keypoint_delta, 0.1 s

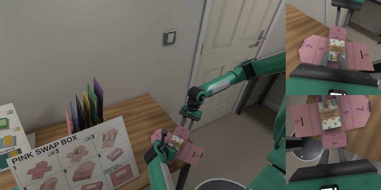R 240 752 638, -19 94 -29, -83 0 56, 30. L 135 749 516, 44 61 66, 83 0 -56, 30. Base. Camera 781, -1 62 78, 100 1 0

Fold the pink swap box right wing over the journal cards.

R494492493492494488492495488 L501506500499503497499503497 B500500500
